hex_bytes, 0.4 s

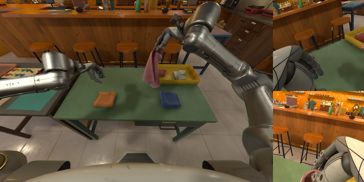R 118 239 515, -48 87 15, 5 -14 99, 0, tips 17 43 133, 25 57 135, 6 59 135, -11 54 132. L -222 389 425, 35 94 2, -8 5 -100, 30, tips 15 -28 134, 24 -73 135, 6 -74 135, -11 -74 131. Base. Head 0 50. Camera 1415, 0 77 64, 100 0 0

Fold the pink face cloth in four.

8657566B78A686C6D1FFF800800800800800800800800800800800800800800800800800800B7A800800800800800800800800800800800800800800800800800
